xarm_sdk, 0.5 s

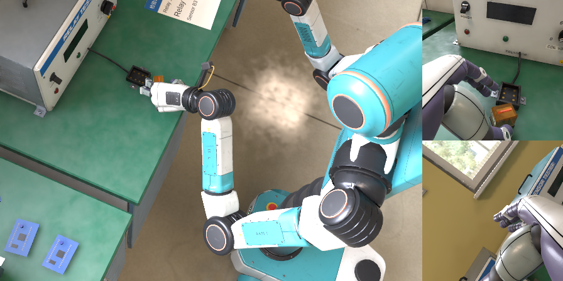R 526 -307 309, 83 55 13, 55 -83 4, 93, tips 15 -10 122, 21 103 119, 4 105 123, -13 105 119, -28 101 98. L 556 -49 65, 35 -57 -74, -85 -52 0, 53, tips 15 -14 122, 24 -81 123, 7 -82 123, -8 -31 78, -18 -32 70. Camera 354 594 1260, 1 -42 -91, -92 -37 15
right.set_servo_cartesian([525.6, -307.4, 309.1, 17.5, -82.2, -164.0])
right.set_gripper_position(850)
right.move_thumb(14.8, -9.7, 122.0)
right.move_index(21.3, 103.4, 119.1)
right.move_middle(3.9, 105.1, 122.9)
right.move_ring(-12.6, 105.4, 119.5)
right.move_little(-28.4, 101.5, 98.4)
left.set_servo_cartesian([556.4, -49.1, 65.0, 179.9, -42.4, -58.4])
left.set_gripper_position(483)
left.move_thumb(15.1, -13.7, 122.2)
left.move_index(23.7, -81.4, 123.1)
left.move_middle(6.5, -81.8, 122.9)
left.move_ring(-8.4, -31.4, 77.9)
left.move_little(-18.1, -32.3, 70.5)

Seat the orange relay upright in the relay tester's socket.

right.set_servo_cartesian([525.9, -307.5, 309.3, 17.7, -82.2, -164.2])
left.set_servo_cartesian([564.6, -59.7, 37.1, 179.4, -42.6, -58.1])
left.set_gripper_position(365)
left.move_thumb(15.2, -18.3, 122.2)
left.move_index(23.7, -73.4, 123.1)
left.move_middle(6.5, -73.7, 122.9)
left.move_ring(-8.5, -31.4, 77.5)
left.move_little(-17.4, -32.6, 70.9)
